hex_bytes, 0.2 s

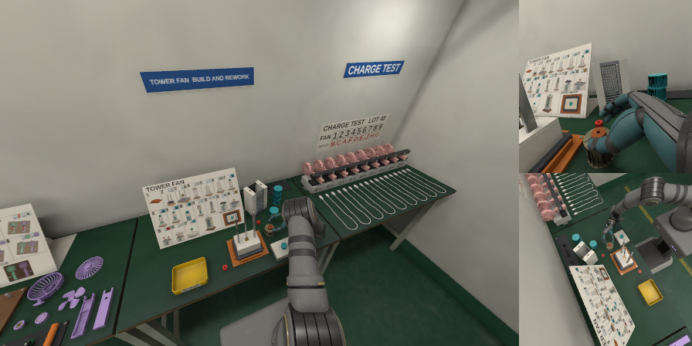R 64 716 527, -85 51 -13, -28 -22 94, 37, tips 12 13 105, 20 62 106, 6 63 106. Base. Camera 775, 0 60 80, 100 0 0

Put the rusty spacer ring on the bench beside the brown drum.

7F57DA6907D37F08218C18168207FD800800800800800800800800800
